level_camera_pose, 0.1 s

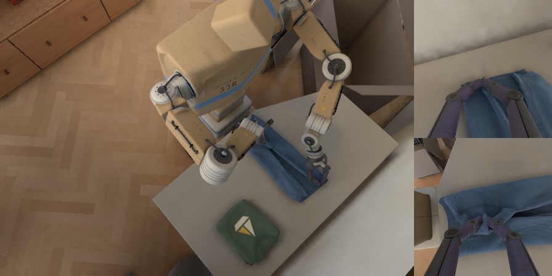R 216 1168 344, 32 93 20, 53 0 -85, 0, tips 0 -7 147, 0 10 148. L 462 1186 143, 30 68 -67, -91 0 -41, 0, tips 0 8 147, 0 -8 148. Base. Camera 1941, -1 96 28, 100 2 0
R554792336532593520553500415000t500500500i500500500 L616796286530568433409500459000t500500500i500500500 B500500500

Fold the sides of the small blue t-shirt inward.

R555790338534592521553500415000t500526485i500463477 Lt500487494i500522490
